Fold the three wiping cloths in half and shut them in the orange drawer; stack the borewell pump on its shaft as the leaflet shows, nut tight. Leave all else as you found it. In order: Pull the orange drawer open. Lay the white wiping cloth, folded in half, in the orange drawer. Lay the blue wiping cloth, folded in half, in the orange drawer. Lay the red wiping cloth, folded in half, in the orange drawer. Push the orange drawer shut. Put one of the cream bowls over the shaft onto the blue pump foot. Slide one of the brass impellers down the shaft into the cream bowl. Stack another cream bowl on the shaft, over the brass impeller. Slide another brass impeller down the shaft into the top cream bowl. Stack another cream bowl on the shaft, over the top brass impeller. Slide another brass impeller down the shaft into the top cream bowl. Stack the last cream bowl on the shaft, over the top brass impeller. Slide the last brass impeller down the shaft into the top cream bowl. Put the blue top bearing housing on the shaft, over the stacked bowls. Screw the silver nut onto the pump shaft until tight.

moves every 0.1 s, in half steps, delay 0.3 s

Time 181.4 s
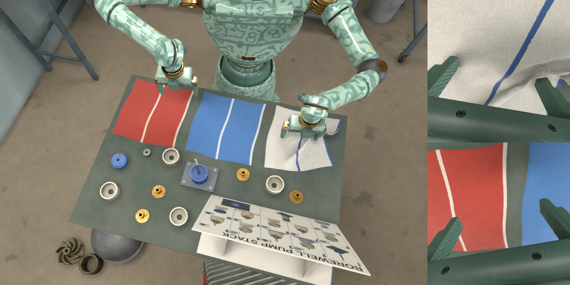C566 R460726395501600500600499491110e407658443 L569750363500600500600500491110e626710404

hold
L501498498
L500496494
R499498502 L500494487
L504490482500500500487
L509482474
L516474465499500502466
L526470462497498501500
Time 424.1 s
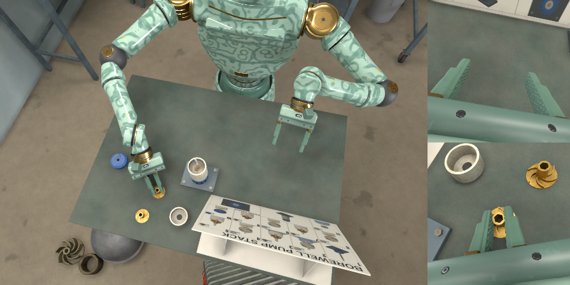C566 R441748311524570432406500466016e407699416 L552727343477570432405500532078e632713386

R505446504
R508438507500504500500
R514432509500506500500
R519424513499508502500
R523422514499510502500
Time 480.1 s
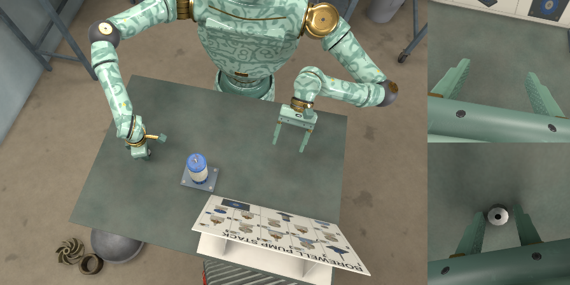C566 R428751349500600500516500401040e410671414 L552727343477570432405500532078e632713386

hold
hold
R501500503500500500496
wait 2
R500500500500500500490
hold
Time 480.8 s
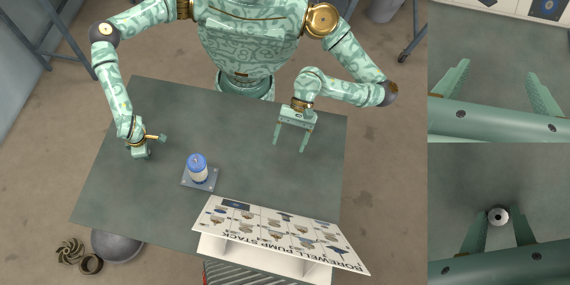C566 R428751349500600500516500401033e410672414 L552727343477570432405500532078e632713386

hold
R499500502500500500490
R499500502500500500490
R499500502500500500490
hold
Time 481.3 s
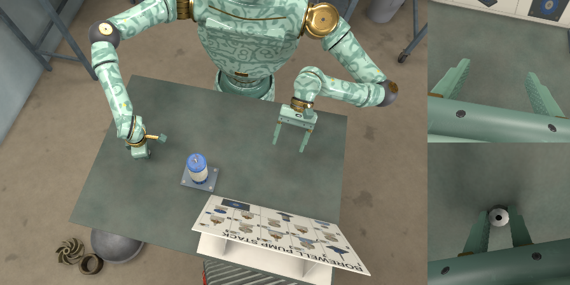C566 R428751349500600500516500401027e410672414 L552727343477570432405500532078e632713386

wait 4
R502494501
R502486501
R500474500
R499464502
R502454501
R504448499
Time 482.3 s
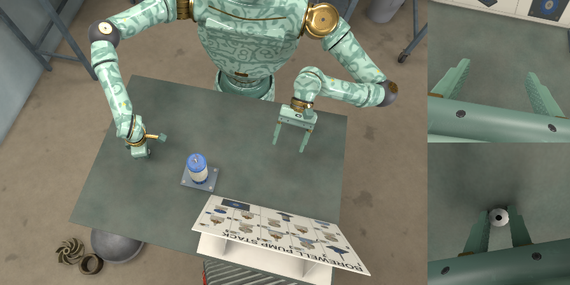C566 R428749349500600500516500401026e410671414 L552727343477570432405500532078e632713386

R510444495
R520442492
R533438486
R540436482
R545436480
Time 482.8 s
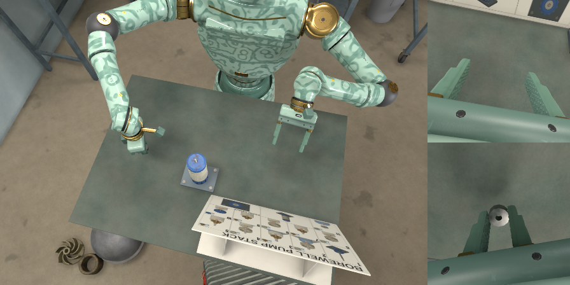C566 R429736348500600500516500401026e411665416 L552727343477570432405500532078e632713386

R548436477
R551438476
R551442476
R550450473
R551460469
